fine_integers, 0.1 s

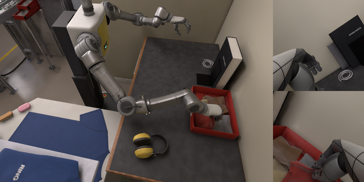R 837 -442 999, 34 5 -94, 94 -1 34, 0, tips 16 38 136, 26 52 135, 7 55 138, -11 51 132. L 697 212 1139, 49 -11 -86, -86 8 -50, 45, tips 14 -20 134, 25 -81 135, 6 -81 135, -11 -82 132. Base. Camera 429 -937 1820, -6 62 -78, 100 8 -1
83650,-44181,99939,20504,20535,4186,24,1624,3752,13585,2560,5247,13515,748,5544,13753,-1093,5148,13185,69659,21218,113917,-18468,20639,-6073,4455,1362,-2035,13391,2476,-8110,13534,595,-8110,13515,-1130,-8162,13155,0,0,0

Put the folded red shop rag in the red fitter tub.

84209,-44275,99810,20464,20447,4264,39,1835,5509,13067,2327,4501,13268,588,4751,13315,-1094,5133,13177,69648,21191,113928,-18472,20643,-6085,4454,1339,-1965,13386,2474,-8115,13531,598,-8116,13512,-1127,-8165,13152,28,3,2
